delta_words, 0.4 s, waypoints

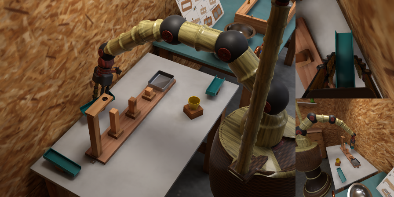R -243 1336 1411, -22 96 -16, -58 0 81, 49. Base. Camera 1415, 0 68 73, 100 0 0

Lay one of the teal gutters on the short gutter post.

R right 33 up 37 away 10 cw 26 tipright 1 close 9 B500500500
